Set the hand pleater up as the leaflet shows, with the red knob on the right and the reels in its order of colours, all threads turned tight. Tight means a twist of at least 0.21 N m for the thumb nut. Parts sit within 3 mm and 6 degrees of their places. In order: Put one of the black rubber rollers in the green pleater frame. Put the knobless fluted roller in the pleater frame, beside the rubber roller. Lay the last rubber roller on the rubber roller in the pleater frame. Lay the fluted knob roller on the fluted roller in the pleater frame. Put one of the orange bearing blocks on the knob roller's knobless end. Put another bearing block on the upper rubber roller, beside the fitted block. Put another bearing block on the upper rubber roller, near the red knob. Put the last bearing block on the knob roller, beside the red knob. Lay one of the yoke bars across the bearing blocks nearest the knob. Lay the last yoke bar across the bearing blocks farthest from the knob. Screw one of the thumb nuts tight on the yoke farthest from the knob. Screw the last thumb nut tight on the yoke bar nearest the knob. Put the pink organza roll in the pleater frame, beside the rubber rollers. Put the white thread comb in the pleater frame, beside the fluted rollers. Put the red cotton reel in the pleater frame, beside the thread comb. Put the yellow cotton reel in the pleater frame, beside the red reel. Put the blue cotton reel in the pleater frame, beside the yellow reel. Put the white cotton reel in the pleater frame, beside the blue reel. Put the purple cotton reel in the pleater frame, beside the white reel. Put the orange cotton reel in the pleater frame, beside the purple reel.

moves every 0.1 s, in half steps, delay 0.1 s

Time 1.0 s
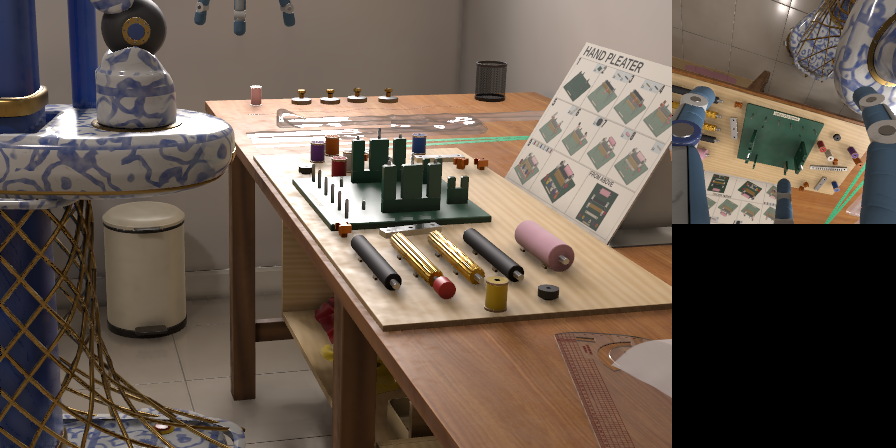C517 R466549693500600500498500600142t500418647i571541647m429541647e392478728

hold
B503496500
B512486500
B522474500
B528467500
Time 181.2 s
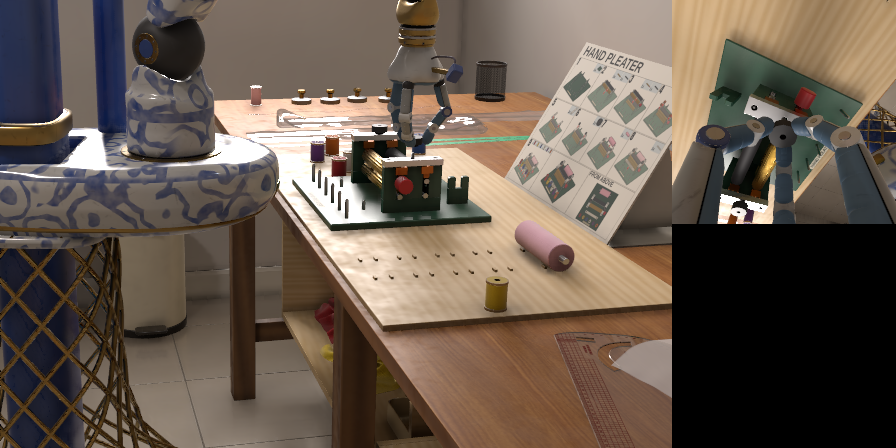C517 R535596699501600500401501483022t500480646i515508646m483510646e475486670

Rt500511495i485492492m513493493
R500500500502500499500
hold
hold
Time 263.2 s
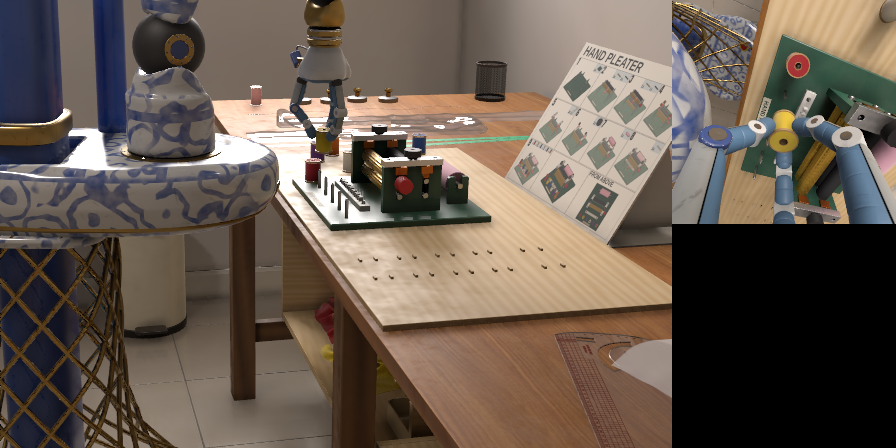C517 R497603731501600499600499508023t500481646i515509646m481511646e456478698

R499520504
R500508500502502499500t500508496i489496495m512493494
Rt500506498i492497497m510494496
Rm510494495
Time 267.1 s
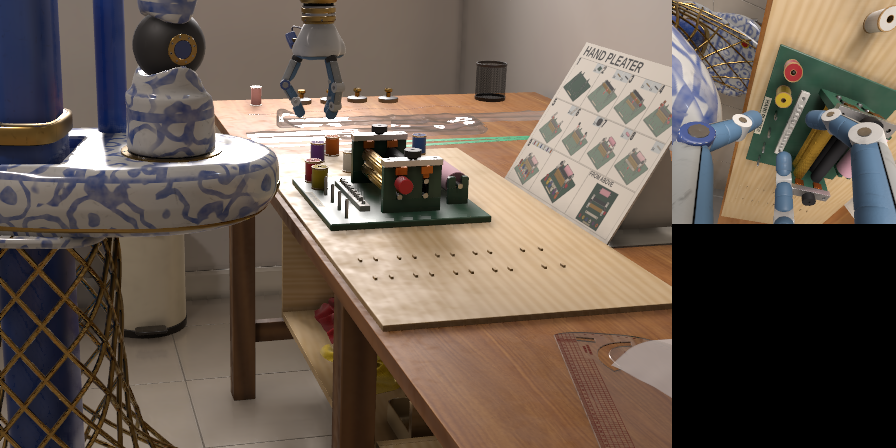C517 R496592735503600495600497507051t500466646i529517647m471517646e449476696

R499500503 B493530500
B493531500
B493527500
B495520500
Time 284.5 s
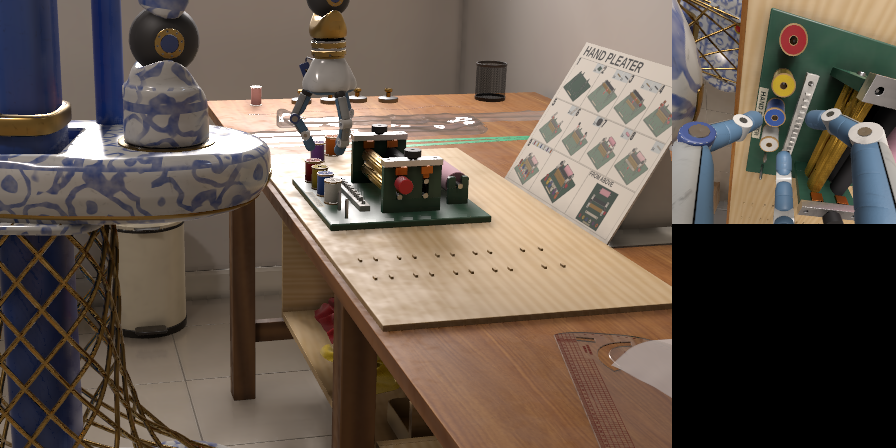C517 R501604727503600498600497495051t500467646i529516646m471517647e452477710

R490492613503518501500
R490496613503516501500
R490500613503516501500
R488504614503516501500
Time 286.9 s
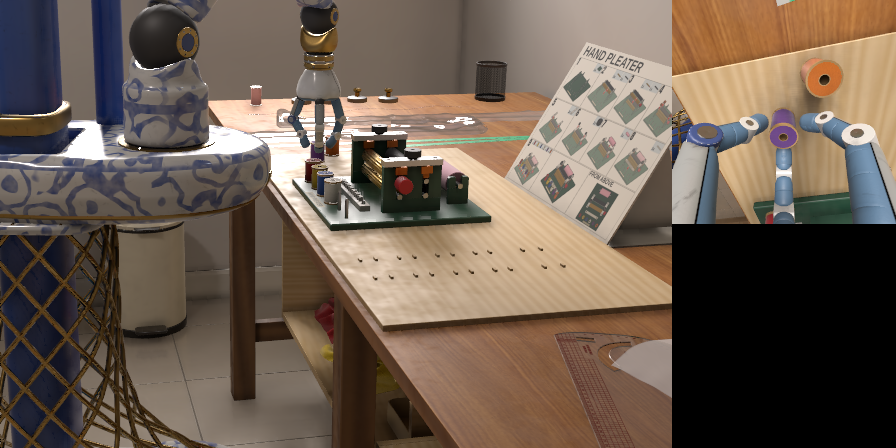C517 R494621796501600501590500456035t500474646i523513646m479512647e467497749

Rt500504500i496498500m505497500
Rt500504500i496498500m505497499
Rt500504500i496498500m505497499
R500498500t500501500i499499500m502499499
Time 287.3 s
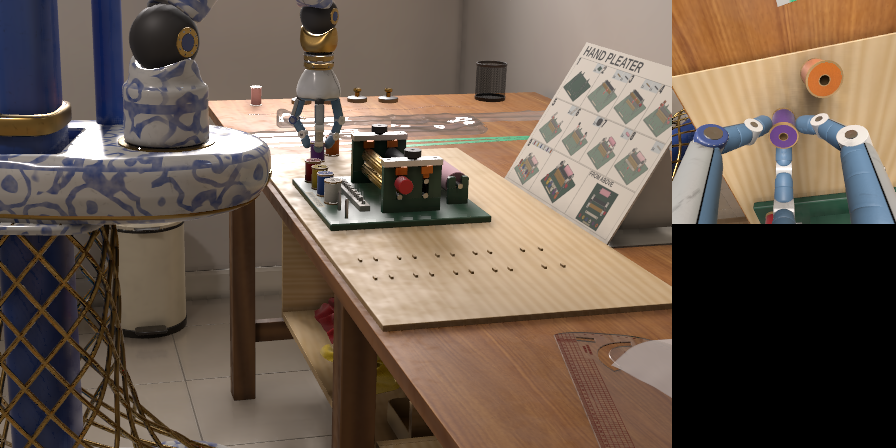C517 R494621796501600501590500456026t500478647i519511647m483509647e467497749

R499484498500498500500t500504498i494496497m507496497
R501470491500496500500t500508496i489493494m512493494
R505458465500492500500t500511495i486492493m514491492
R508454436500486500500i487493494
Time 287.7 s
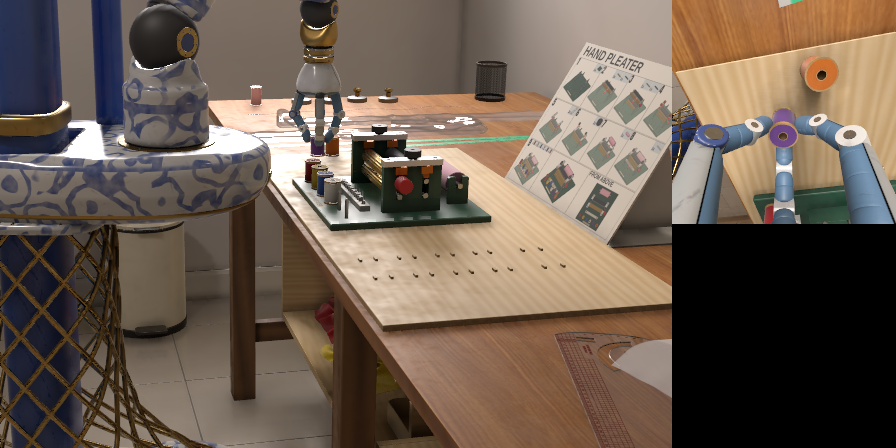C517 R494617795501600501591500458023t500478646i518510646m485509647e466495747

R510456412500484500500m512492493
R513462401498484501500i488493494
R512470394498486501500
R512474394498486501500
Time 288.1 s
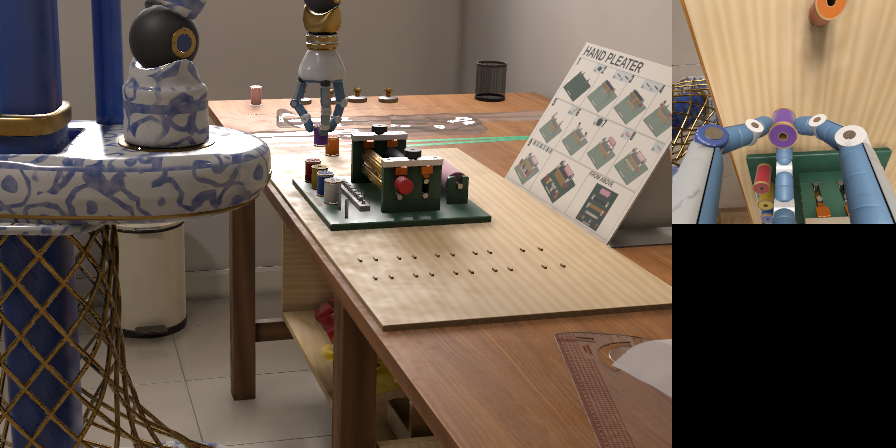C517 R496608777501600501595499469023t500479646i517510646m486509646e463486734

R513478390498486501500
R514480392498486501500
R514484392499486503500
R514486392498486501500
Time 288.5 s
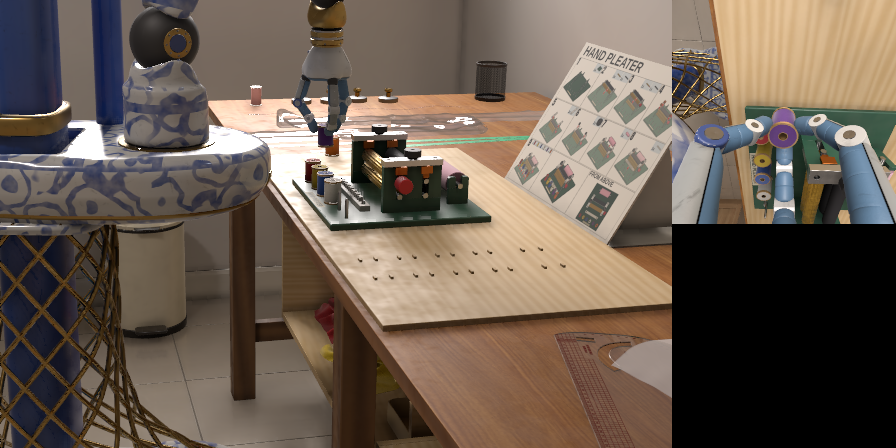C517 R499604754501600501598499478023t500479646i517510646m486509646e458480720

R513488390498486501500m511491493
R513490390498486501500
R513494390498486501500
R513498390498486501500
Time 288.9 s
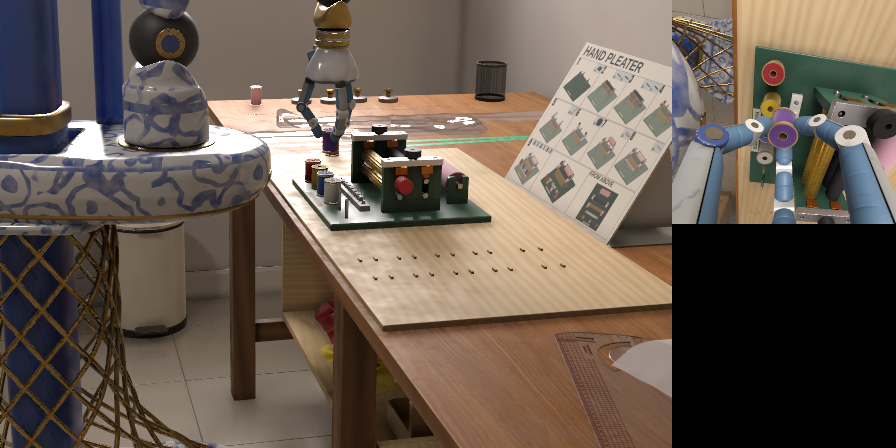C517 R502602728501600501599500490023t500479646i517510646m485508646e452477709

R513502390498486501500
R514506392497484499500
R513516401497484499500
R513524413498486501500
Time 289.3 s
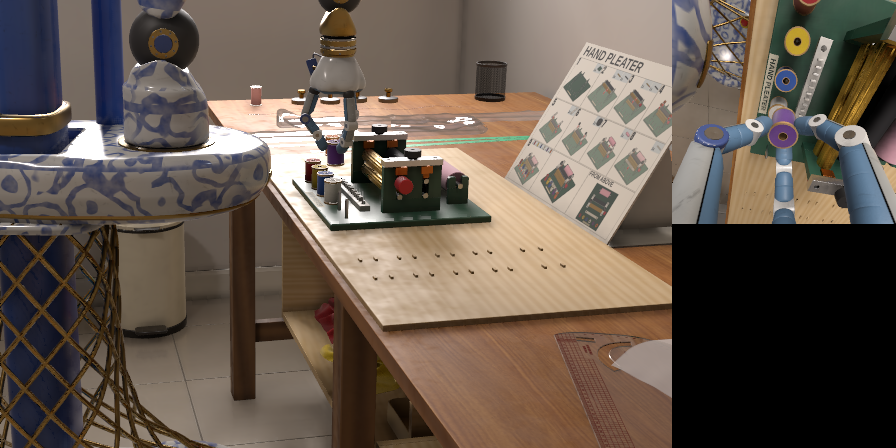C517 R504602709501600501600499500023t500479646i517510646m485508646e451477705

R510528442498488501500
R506526468497492499500
R500516487497496499500
R501506496t500511495m510490494
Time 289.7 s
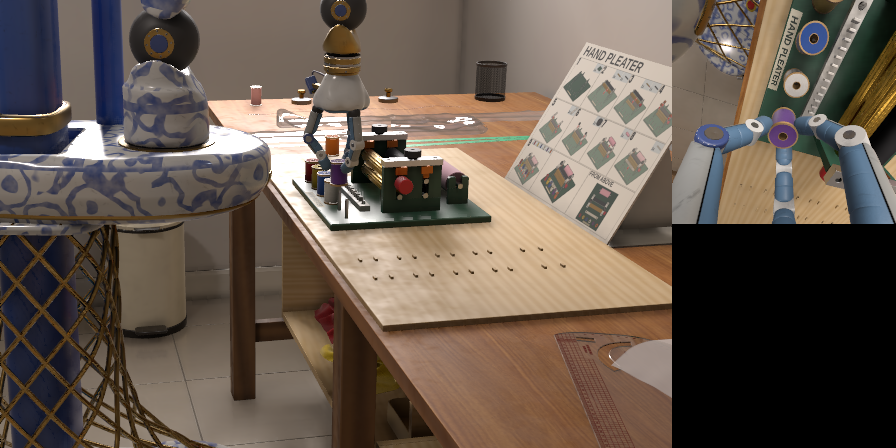C517 R505608698501600501600499507023t500479646i517510646m485508646e458478702

hold
hold
R502502499501500504500
R503506497503500508500i490492495
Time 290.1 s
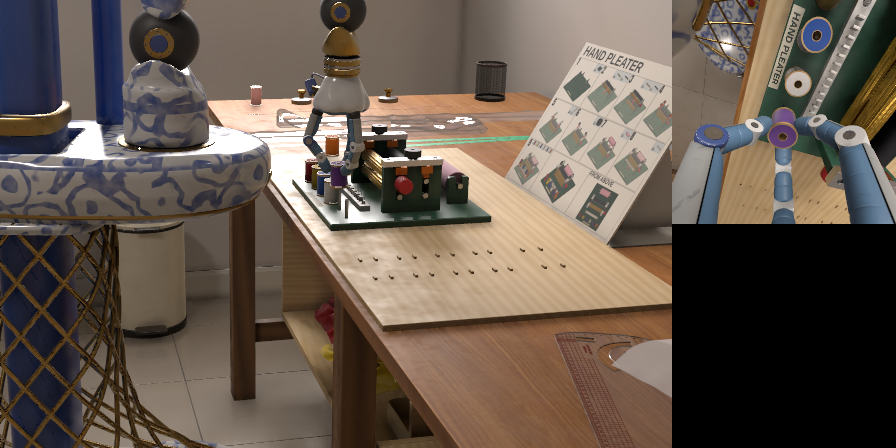C517 R505608698500600501600500508023t500478646i517510646m485508646e459479702

R505512496
R504518499
R500528500
R500534500500500500500
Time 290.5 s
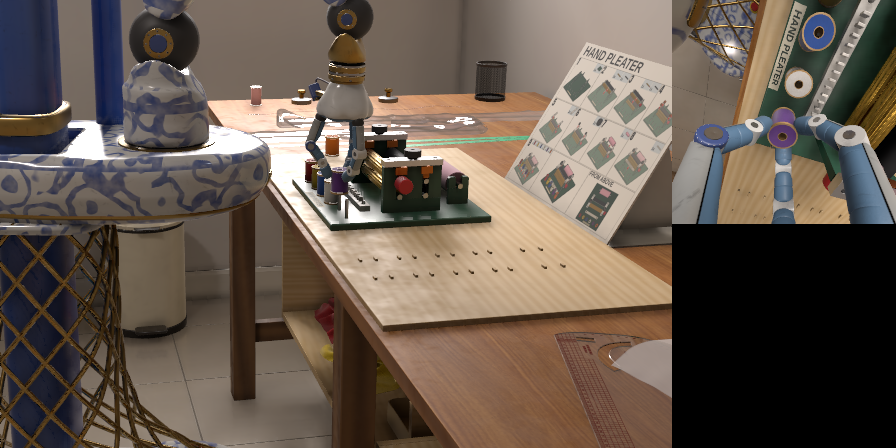C517 R506611698497600501600503508023t500478646i517510646m485508646e463480702

R500534500
R498530501
R498518501
hold
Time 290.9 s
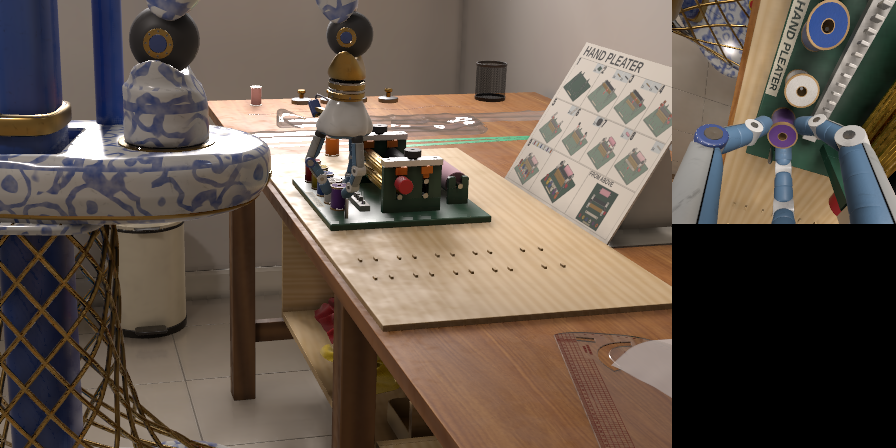C517 R506618698497600501600503507023t500478646i517510646m485508646e470483701

hold
Rt500509497i492494496m508493496
Rt500503499i497498499m503498499
Rt500499500i501500500m499500500
R500498500t500499500i501501500m499501500
R500484500t500498500i502501500m498501500
R499464504t500498500i502501500m498501500
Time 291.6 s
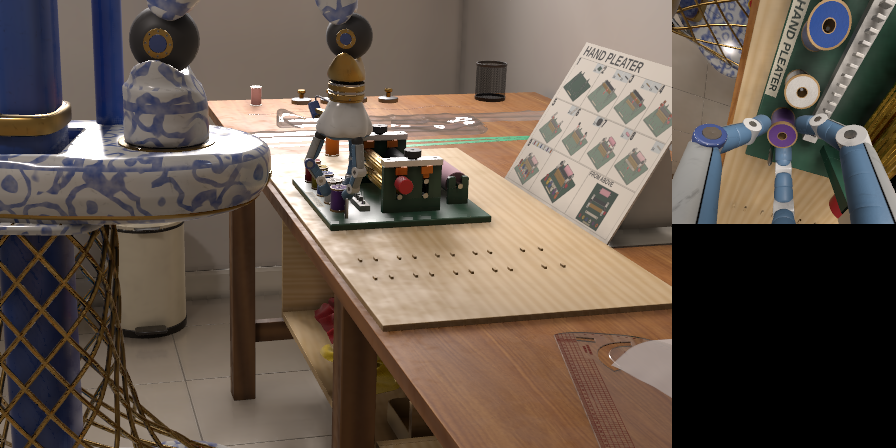C517 R506618698497600501600503508027t500476647i519511646m483509647e470483701

R500444525t500494500i505503500m494503500
R498434551500502500500t500490500i509505500m488507500
R496440580500504500500t500492500i508505500
R494454599t500496500i506504500
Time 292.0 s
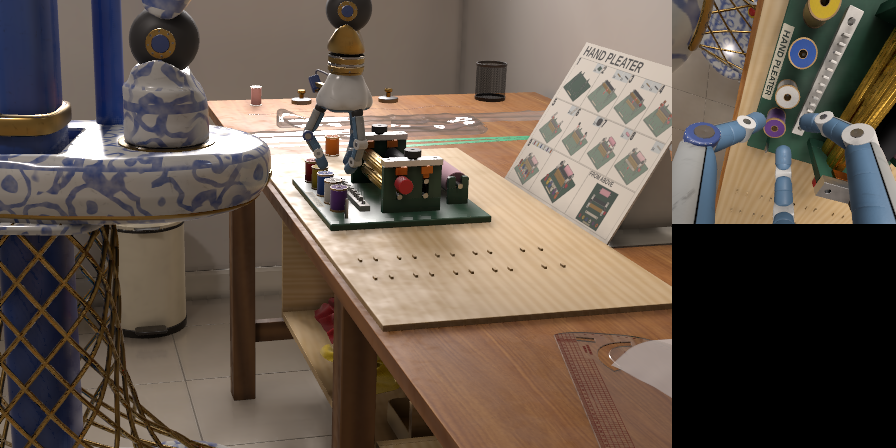C517 R506606705498600501600502507042t500468647i525514646m476513647e460479704

R496468611500502500500
R497478615500502500500m499501500
R495484616500504500500
R496488618m500501500
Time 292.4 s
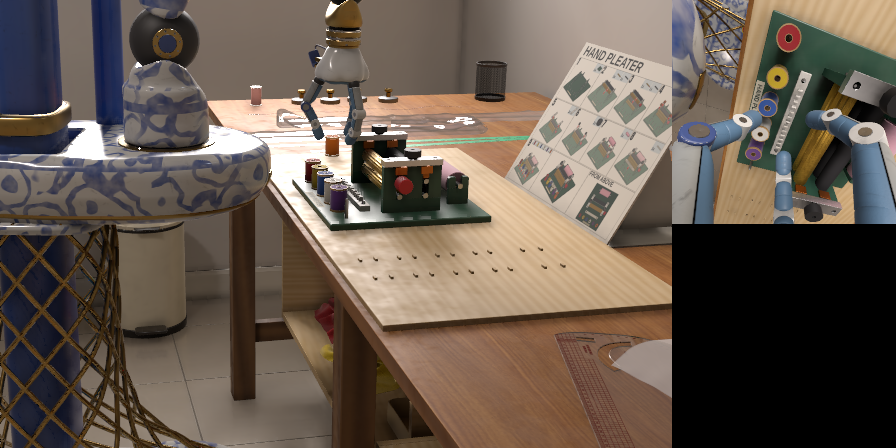C517 R505600728498600500600502505051t500466647i529517646m471516647e453477709

R494492618502502499500
R494498618502502499500
R494500618502504499500
R495504620
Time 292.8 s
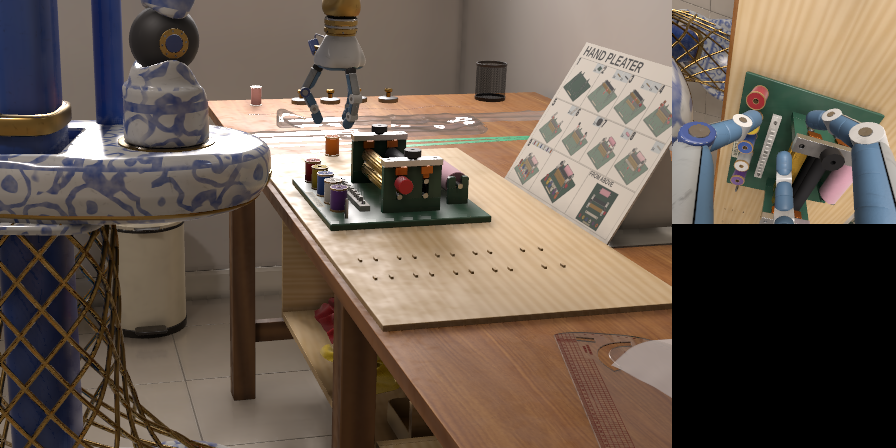C517 R503599752499600500600501503051t500466647i529517646m471517647e456479716

R495506620502502499500
R496510618502502499500
R496514618
R496518618502502499500
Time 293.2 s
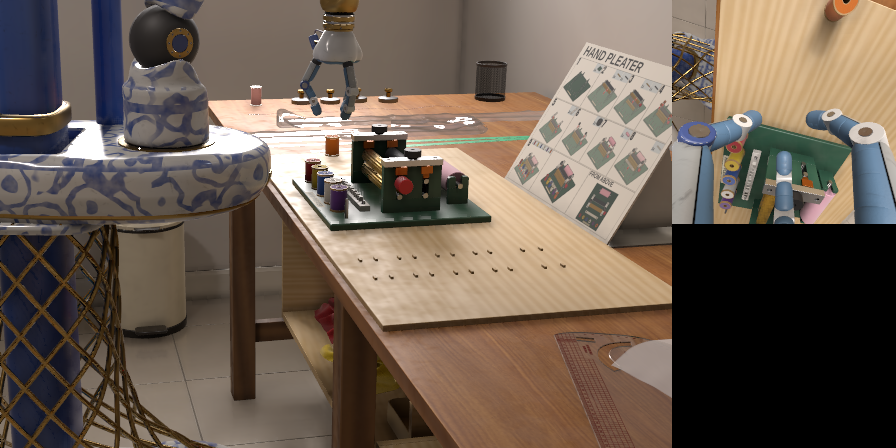C517 R502600779499600500600501501051t500466647i529517646m471517647e464485730

R495524616501504497500
R495530614
R496540605
R497548590504502499500
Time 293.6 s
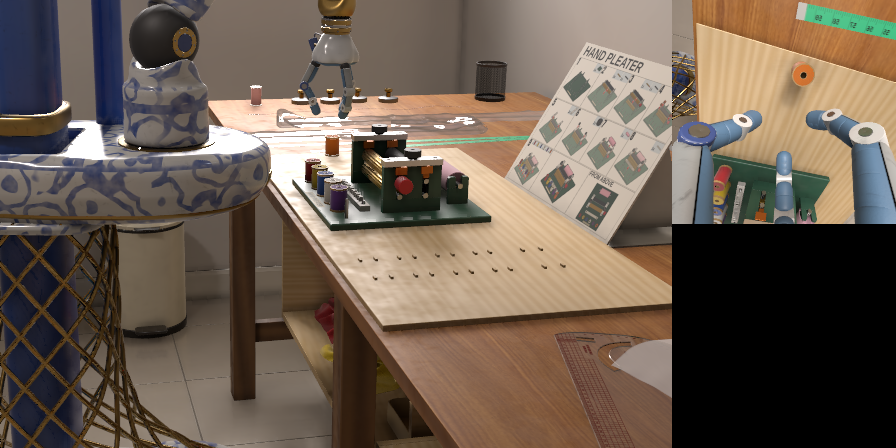C517 R501605800499600499600501499051t500466647i529517646m471517647e468492742

R497548558
R497540528502502499500
R501522508
R501508502
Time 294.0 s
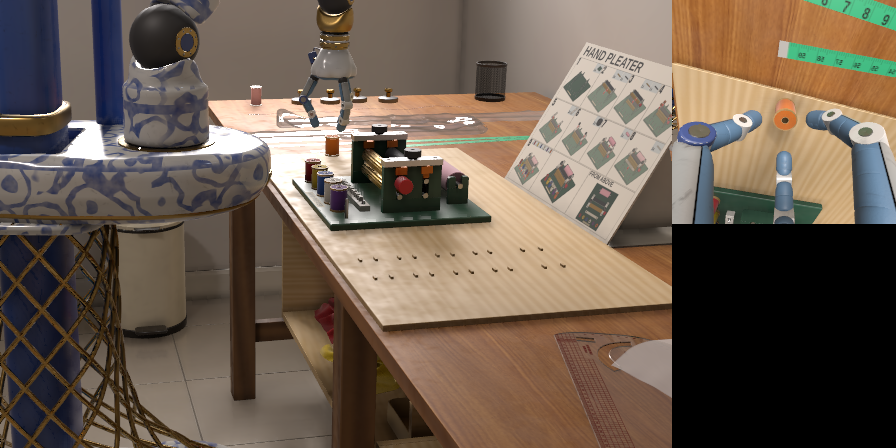C517 R501614810499600500600501498051t500466647i529517646m471517647e471501752

hold
R500500500
R500502500t500503500i498499500m503498500
R500514500t500505500i496498500m505497500
R500526500t500505500
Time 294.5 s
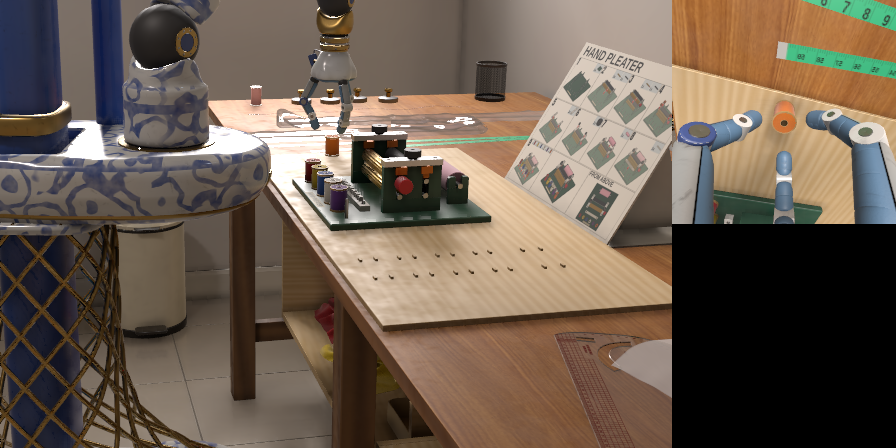C517 R501614811500600501600500497049t500468647i528517646m472516647e471502753

R501532502t500505500i496498500m505497500
R500532500t500505500i497498500m505497500
R500518500501502497500t500505500i497498500m505497500
Rt500505500i497498500m505497500
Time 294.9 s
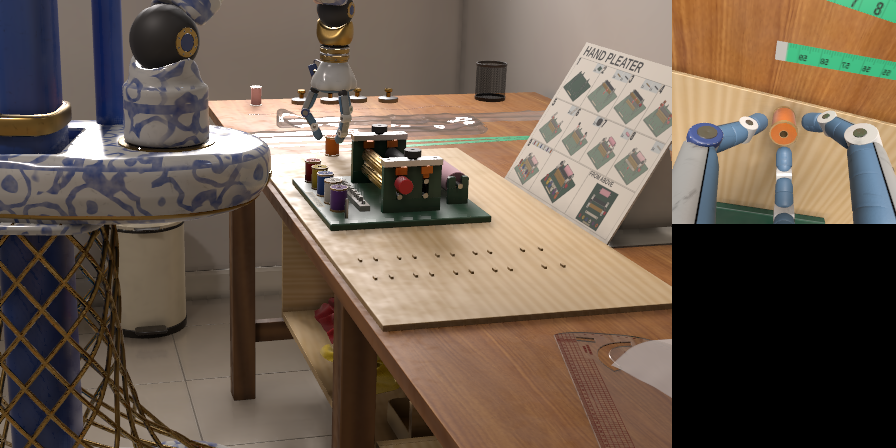C517 R501620811500600500600500497038t500473647i524514646m477513647e472505755

R499500498500500500500t500505500i497498501m505497500
Rt500505500i497498501m505497500
R500500500t500505500i496498500m505497500
R500496500t500499500i495497500m501499500
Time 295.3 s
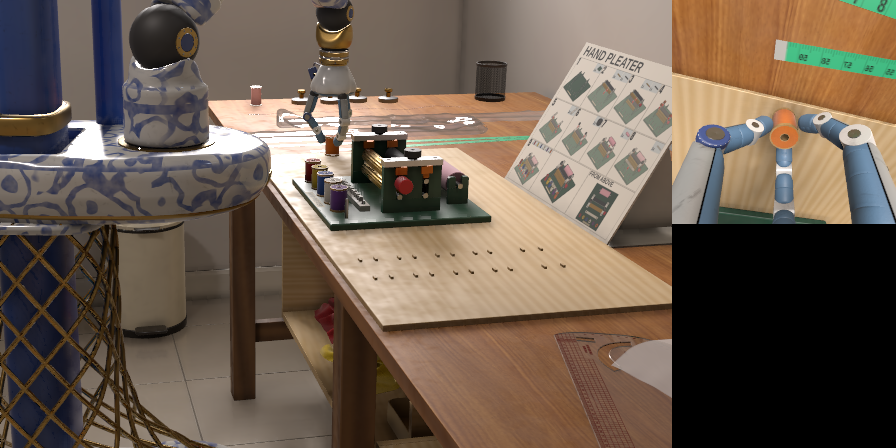C517 R501621811500600501600500497027t500480647i521512647m483510647e472505755

R500484500t500503499i496498499m504497498
R501466496t500507497i492495496m509494495
R500444481t500510496i491494495m511494494
R502428463i491494495
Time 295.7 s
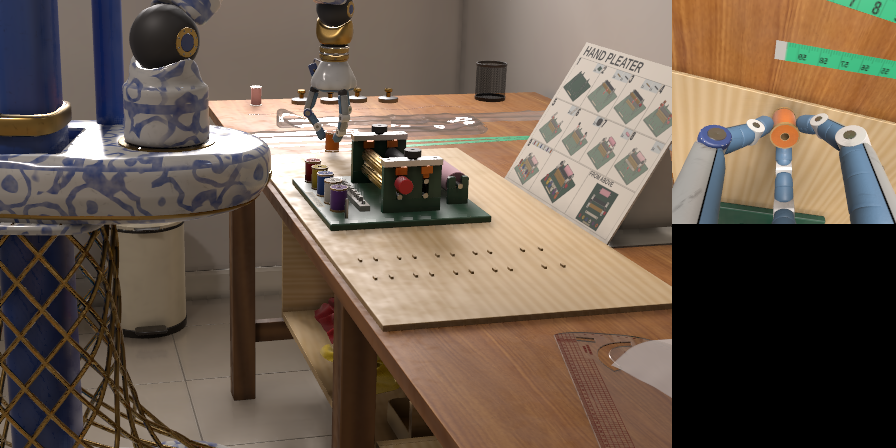C517 R501618810500600501600500497025t500480647i519511647m484509647e472503754

R503426440t500510496m511494495
R506432418t500511495i489493494m511492494
R507444404t500512495i488493494m512491493
R507456398i487492494m513491493
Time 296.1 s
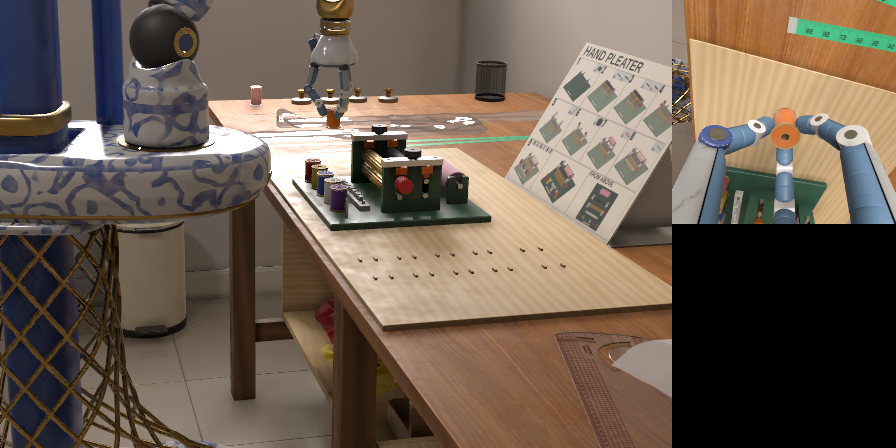C517 R502602796501600501600499497023t500481647i519511646m485509646e466489738

R506466394
R505472391498498501500m513491493
R507478390
R509482389
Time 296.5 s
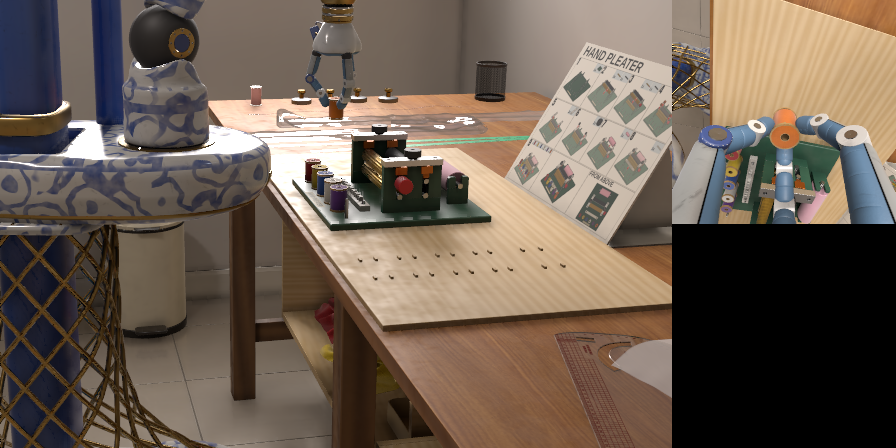C517 R503595775501600502600499498023t500481647i519511646m485509646e459481724

R508486387
R506490388
R506494388
R509496389
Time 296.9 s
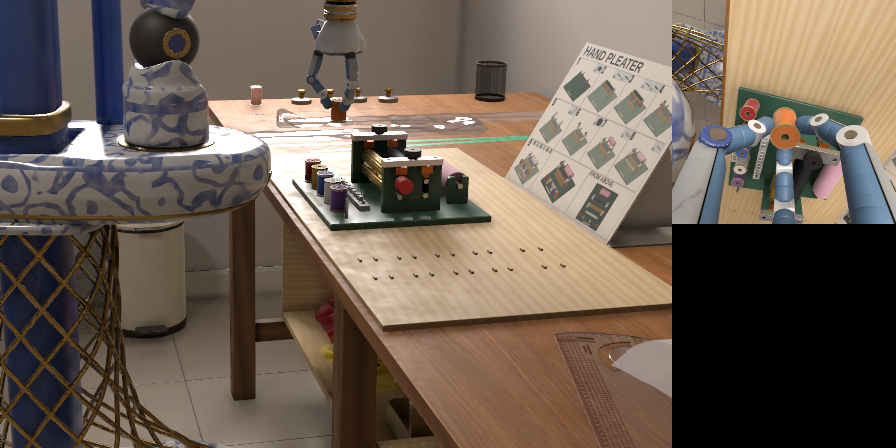C517 R504593755501600501600499498023t500481647i519511646m485509646e453478716

R509498389i488492494m512490493
R506502388
R506506388
R508510387
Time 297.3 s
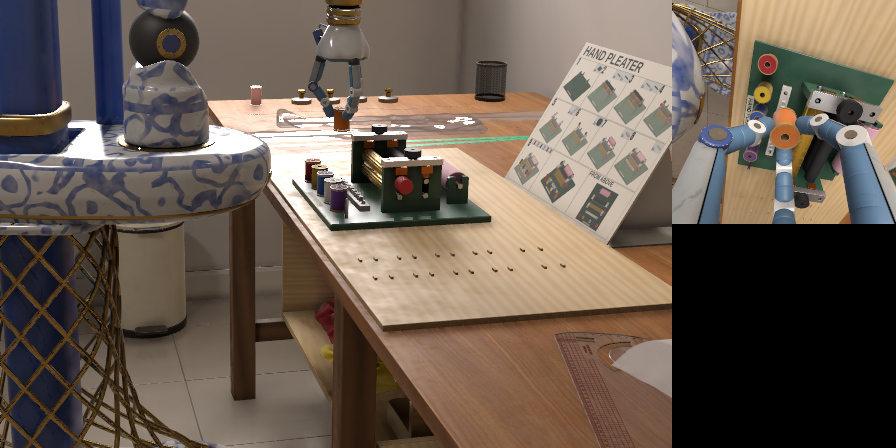C517 R506592732501600501600500498023t500481647i519511646m485509646e448476709

R509514389
R507518390
R507524392
R507532396
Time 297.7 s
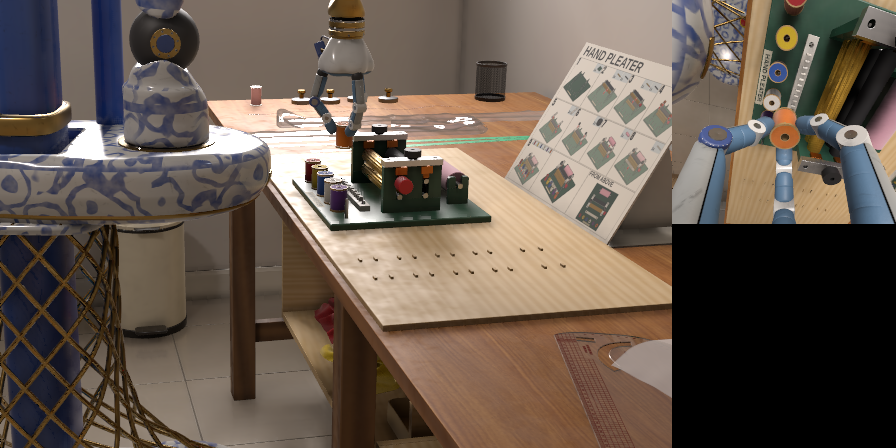C517 R507596706500600501600500498023t500480647i519511646m485509646e449476704

R506542407497498499500
R505548422
R504546450
R502536474
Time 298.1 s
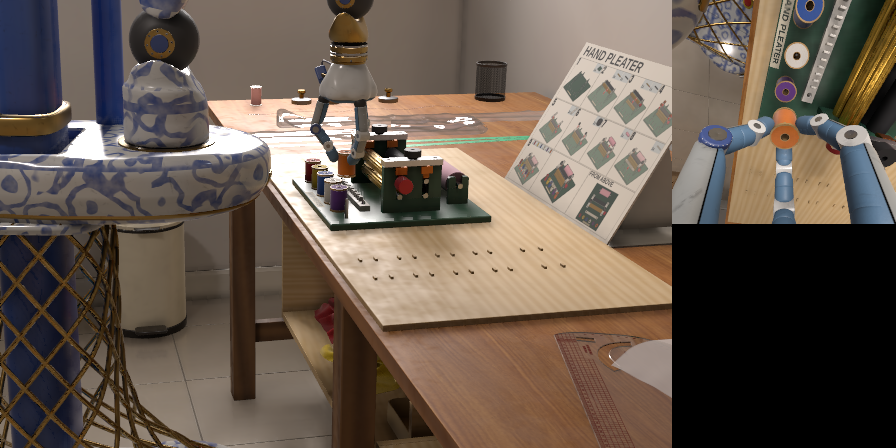C517 R508605688501600501600500499023t500480647i519511646m485509646e459479701

R501520491t500512494i489491494m512490493
hold
hold
Rt500509496i493494497m507492496
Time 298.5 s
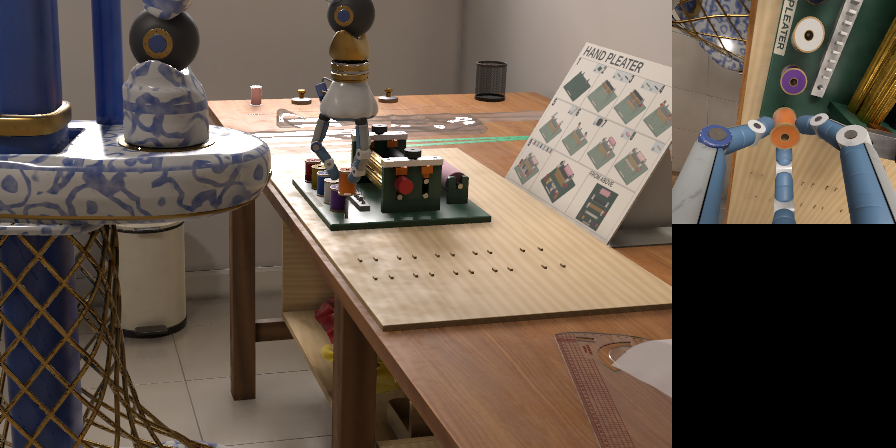C517 R509608686501600500600499499023t500480646i519511646m485509646e462480700

R500500500
R499506496
R500512494503500501500t500510496
R501518496
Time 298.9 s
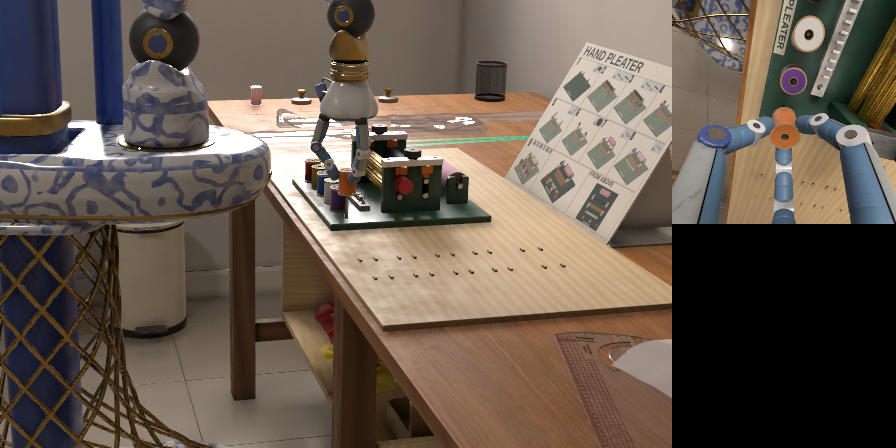C517 R508609686501600500600499499024t500480646i519511646m484509647e462480700

R499520498
R498528501
R500534500
R500532500
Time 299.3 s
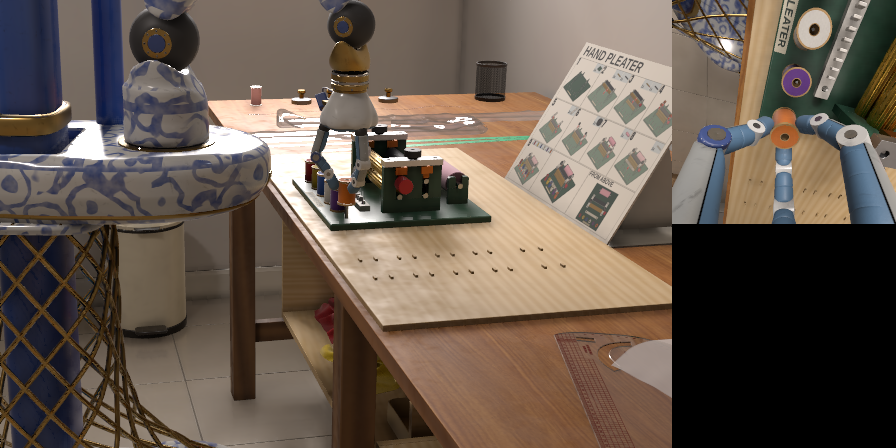C517 R508614686500600501600500499024t500480647i519511646m484509647e469483698

R500524500
R498512501
hold
R500500500
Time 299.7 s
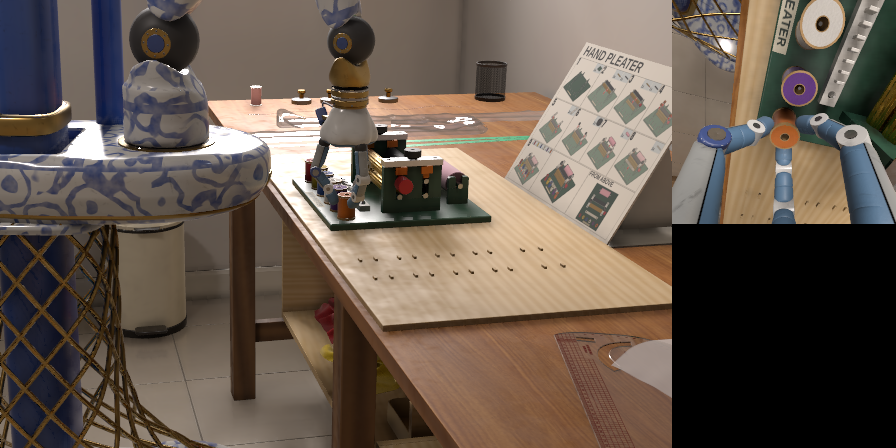C517 R508619686500600501600500499024t500480647i519511646m484509646e472484698

hold
Rt500508497i495495498m506494497
Rt500503499i498498499m502498499
Rt500499500i501500500m499500500
Rt500499500i501501500m499501500
R500498500t500498500i502501500m498501500
R500486500t500498500i502501500m498501500
R500470500t500495500i505503500m494503500
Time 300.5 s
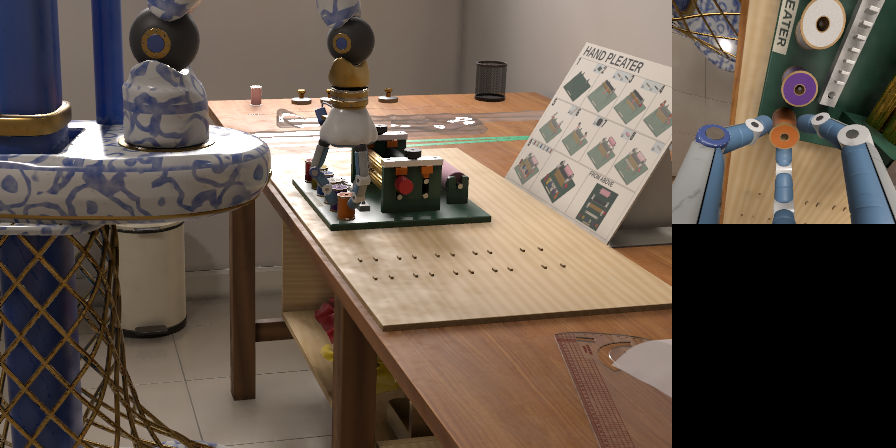C517 R508618686500600501600500499028t500478647i521512647m483510647e471484698

R496444499t500490500i509505500m489506500
R490424497t500488500i511506500m487508500
R486408496i507504500
R486404496
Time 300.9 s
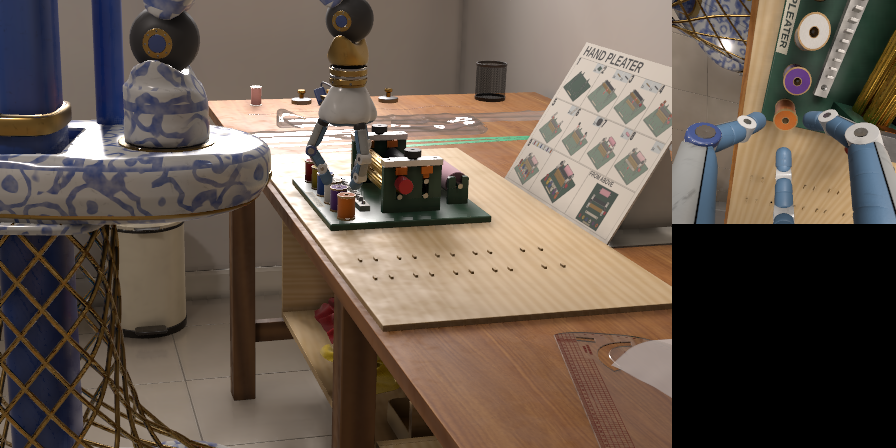C517 R508608685501600501600499499047t500468647i528516647m474515647e461480700

R486408496
R486416496
R490436497
R495458498
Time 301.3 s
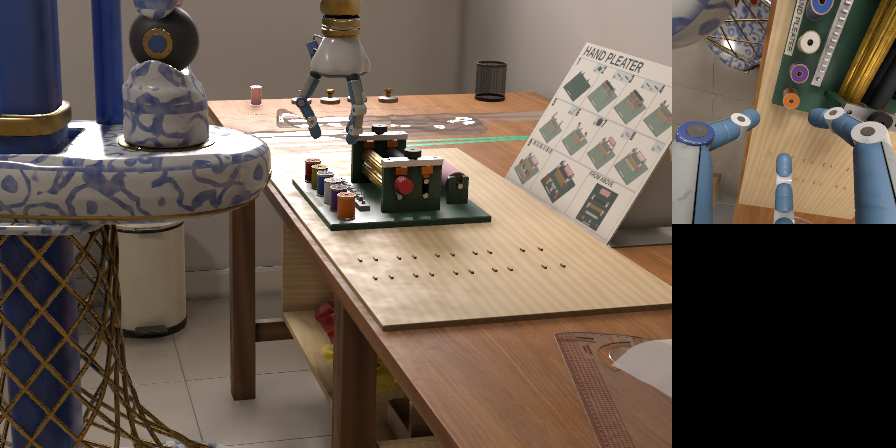C517 R504587685501600501600499499057t500464647i532518647m468518647e440475701

R497482499
hold
R500500500
hold
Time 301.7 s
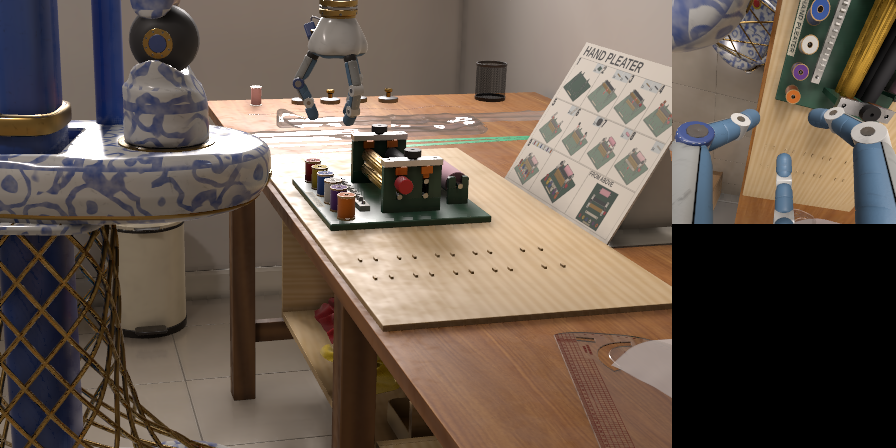C517 R503584684500600501600500499057t500464647i532518647m468518647e438475701

hold
hold
hold
hold
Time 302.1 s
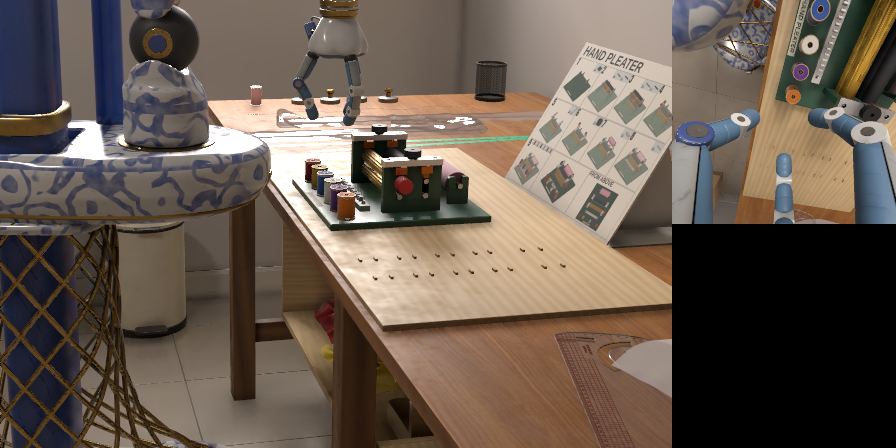C517 R504583684500600501600500499057t500464647i532518647m468518647e438475701

hold
hold
hold
hold
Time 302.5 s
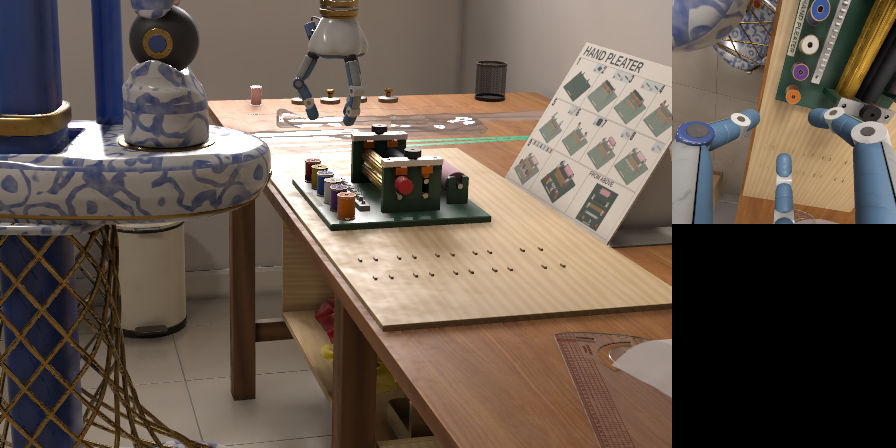C517 R504583684500600501600500499057t500464647i532518647m468518647e438475701

done
